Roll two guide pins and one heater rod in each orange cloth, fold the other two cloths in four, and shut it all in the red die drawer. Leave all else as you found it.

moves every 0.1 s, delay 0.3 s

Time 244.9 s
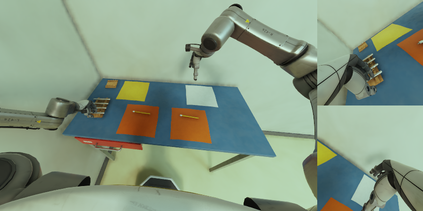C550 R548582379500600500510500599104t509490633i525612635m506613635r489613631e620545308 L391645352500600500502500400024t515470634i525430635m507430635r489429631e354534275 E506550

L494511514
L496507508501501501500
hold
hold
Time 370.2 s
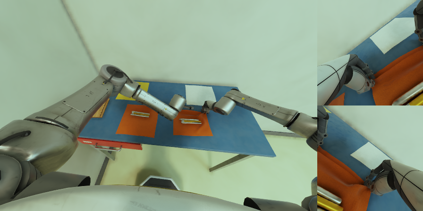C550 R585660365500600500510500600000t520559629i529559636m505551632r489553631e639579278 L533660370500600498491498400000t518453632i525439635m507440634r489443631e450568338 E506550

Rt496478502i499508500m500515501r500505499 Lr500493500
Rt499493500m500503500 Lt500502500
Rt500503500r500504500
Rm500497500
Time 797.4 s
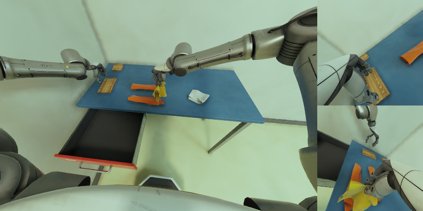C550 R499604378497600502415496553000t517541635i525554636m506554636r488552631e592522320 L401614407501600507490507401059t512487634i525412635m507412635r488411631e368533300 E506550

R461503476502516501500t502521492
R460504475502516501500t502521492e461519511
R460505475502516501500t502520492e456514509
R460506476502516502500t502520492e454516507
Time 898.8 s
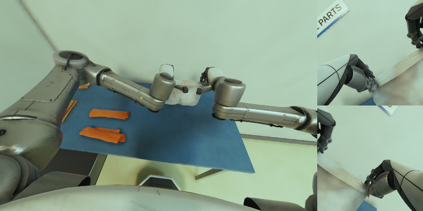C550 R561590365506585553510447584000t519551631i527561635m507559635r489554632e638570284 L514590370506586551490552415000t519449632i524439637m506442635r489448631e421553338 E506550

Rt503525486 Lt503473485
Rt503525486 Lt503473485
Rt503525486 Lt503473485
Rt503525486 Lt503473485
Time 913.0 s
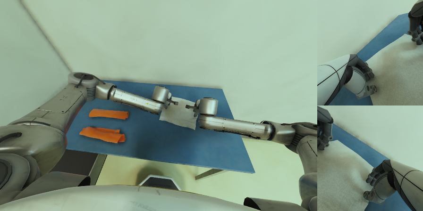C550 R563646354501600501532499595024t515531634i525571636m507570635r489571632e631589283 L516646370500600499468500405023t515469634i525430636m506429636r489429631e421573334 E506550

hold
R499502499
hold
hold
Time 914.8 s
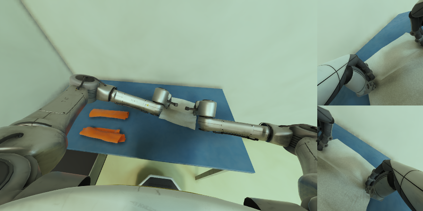C550 R563648354501600502533498595000t518546631i524560634m507563634r489561632e631591283 L516648370500600500468500405009t517461633i525437635m506434634r489436631e421575334 E506550

Rt500512495i499493497m500496499 Lt502476488i498514494m500507497
Rt502524488i498486494m499492497r500499500 Lt502475487i498515494m500507497
Rt502524488i498486494r500499500 Lt502475487i498515494
Rt502522489i498485494 Lt502475487m499507497r500501500
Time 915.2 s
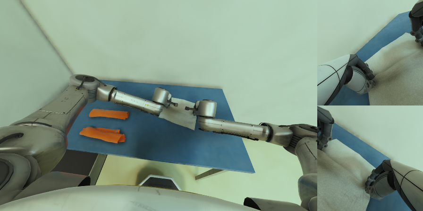C550 R563648354501600502532498595000t518546632i524559634m507562634r489559632e631591283 L516648370500600500468500405000t518454632i524439634m506437634r489439631e421575334 E506550

Rt502521489m500496499r500499500 Lt503475487m499508497
Rt502521489i497483493r500498500 Lt503474487i497516493
Rt502521489m500496499 Lt503474487r500501500
Rt502522489i496482493r500498500 Lt503474487
Rt502522488m500496498 Lt503474487i497517493m500508497
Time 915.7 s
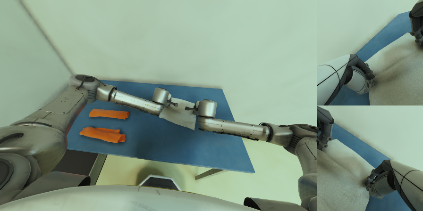C550 R563648354501600502532498595000t519552630i526559634m506556632r489558632e631591283 L516648370500600500468500405000t518453632i525439634m506437634r489440631e421575334 E506550

Rt502522488m500496498r500498500 Lt503474487
Rt502520490i492484493m500496499r500498500 Lt503474487
Rt501519490 Lt503474487r500501500
R500499499t501517491 Lt503473487
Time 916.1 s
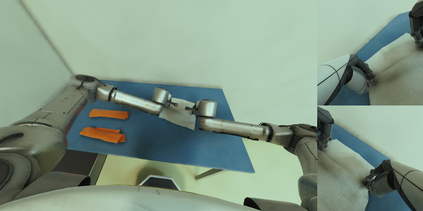C550 R563648354501600502533498595000t520555629i530556634m506553632r489555632e631591283 L516648370500600500468500405000t518453632i525439634m506437634r489441631e421575334 E506550

R500498499t499507496i495489495m500503501r500503500e500495504 Lt503473487m500509497
R500496500t498493502i497496498m501506502r500505500e500495504 Lt503473486i497518493
R499494500t496481505i497504500m501512504r500510500 Lt503473486
R498494499501500499500t497485505i498501500m501507503r500505500 Lt503473486m499509496r500501500
R497495498502500499500t497484504i498504500m500508502r500506500 Lt503472485i496519492
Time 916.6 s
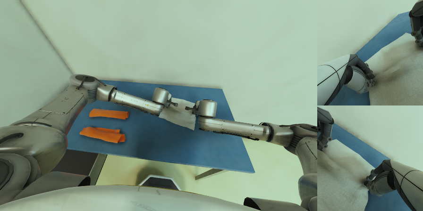C550 R563647354500600502533498595000t520556629i528559636m506552632r489554632e631590283 L516648370500600500468500405000t518453632i525439634m507437634r489442631e421575334 E506550

R496496497502500499500t499495501i499502500m500502500r500502500 Lt503472485m499510496
R495496497502500499500t499494500i499506500m500505500r500505500 Lt503472485
R494497497502500500500t499493500i500508500m500507500r500507500 Lt503472486
Rt499492500i500509500m500509500r500509500 Lt503472486
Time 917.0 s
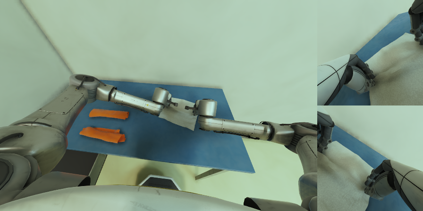C550 R562645354501600503533496594005t517540634i526561635m507561635r489562632e631589284 L516648370500600500468500405000t518453632i525439635m506438635r489442631e421575334 E506550

Rt499494500r500506500 Lt503472486r500501500
Lt503472485
Lt503472485
Lt503472485
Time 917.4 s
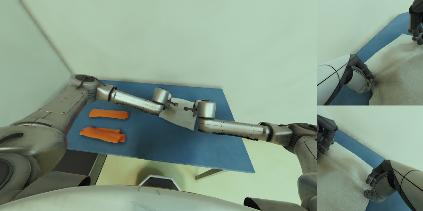C550 R561644353502600506532494594021t516532634i525569635m507569635r489570632e630590284 L516648370501600500468500405000t518453632i521438635m506440634r489443631e421575334 E506550

Lt503472485
R499500500 Lt503472485
R499502501 Lt503472485
R500505502 Lt503472485
R500506502 Lt503472485
R499505501 Lt503472485
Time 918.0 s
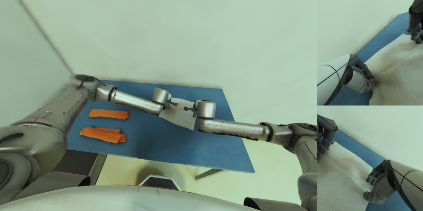C550 R561645353502600506533494594027t515529634i525572635m507572635r489573632e630590284 L516648370501600500468500405000t518453632i521438635m506440634r489444631e421575334 E506550

R499504500 Lt503472485
R499503499 Lt503472485
Lt503472485
R500503499t500501500i500498500m500498500r500498500 Lt503472485
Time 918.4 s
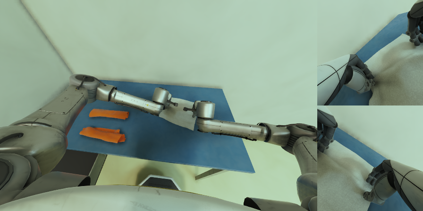C550 R561647354501600506532494594027t515529634i525572635m507572635r489573632e629591284 L516648370501600500468500405000t518453632i521438635m506440634r489444631e421575334 E506550

Rt500504500m500499500r500495500 Lt503472485
Rt500500501i500499500m500500501r500498500 Lt503472485
Rt500502500i500497500m500497500r500498500 Lt503472485
Rt501509498i499494499m500496499r500497500 Lt503472485
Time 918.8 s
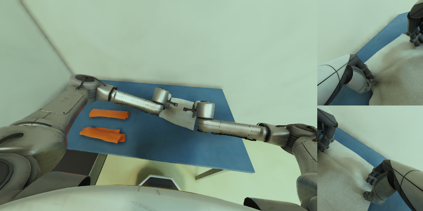C550 R561647354501600506532494594025t515530634i525571635m507572635r489572632e629592284 L516648370501600500468500405000t518453632i521438635m506440634r489444631e421575334 E506550

Rt502522493i499487496m500492497r500495500 Lt503472485
Rt503531487i498482493m500491496r500495500 Lt503472485
Rt502524489m500492497r500496500 Lt503472485
Rt501516493i499489497 Lt503472485
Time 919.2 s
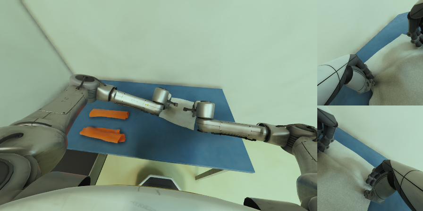C550 R561647354501600505532494594015t516537633i524567635m507568635r489568632e629592284 L516648370501600500468500405000t518453632i521438635m506440634r489444631e421575334 E506550

Rt501515493m499495499r500498500 Lt503472485
Rt501519491i498486495m499494498r500498500 Lt503472485
Rt501519491m499493498r500497500 Lt503472485
Rt502522490i497484494m500492498 Lt503472485
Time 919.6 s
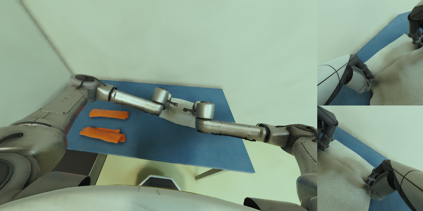C550 R561648354501600506533494594000t518547630i524562634m507564633r489563632e629592284 L516648370501600500468500405000t518453632i521438635m506440634r489444631e421575334 E506550

Rt502522489 Lt503472485
Rt502523489i498483493m500492497r500499500 Lt503472485
Rt502524488i498482492m500491496r500498500 Lt503472485
Rt502524488 Lt503472485
Rt502524488 Lt503472485
Rt502524488 Lt503472485
R500499499t502524488 L499500499t503472485
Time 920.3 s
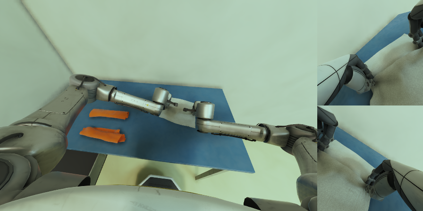C550 R561648354502600506532494594000t518547631i524562635m507562634r489559632e629592284 L516648370501600500468500405000t518453632i521438635m506440634r489444631e421575334 E506550

R500496499t502524488 L499497499t503472485
R499493500t502524488 L499495499t503472485
R499491500t502524488 L499492499t503472485
R499490499t502524488 L499491499t503472485e500493502
R499488498t502524488 L499490499t503472485e500493502
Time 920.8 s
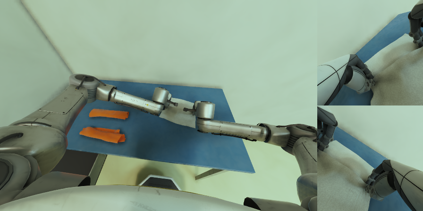C550 R561647354501600506533494594000t518547631i523562635m507562634r489558632e630592283 L516647370500600500468500405000t518453632i521438635m506440634r489444631e421575334 E506550

R499486499499500500500t502524488 L499489499501500500500t503472485e500493502
R500485501t502524488 L499488498t503472485e500492502
R500484501499500500500t502524488 L499487498t503472485
R500482501499500500500t502524488e501487507 L499485498t503472485
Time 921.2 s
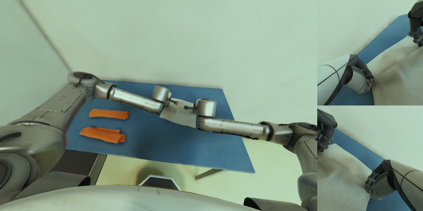C550 R561643354501600506533494594000t518547631i523562635m507562634r489558632e630590284 L516644370500600500468500405000t518453632i521438635m506440634r489444631e421572334 E506550

R500481501499500500500t502524488 L499484498501500500500t503472485
R500481502499499500500t502524488 L499484499t503472485
R500480503499498500500t502524488 L499484499t503472485
R500479504500498500500t502524488 L499483499500499499500t503472485
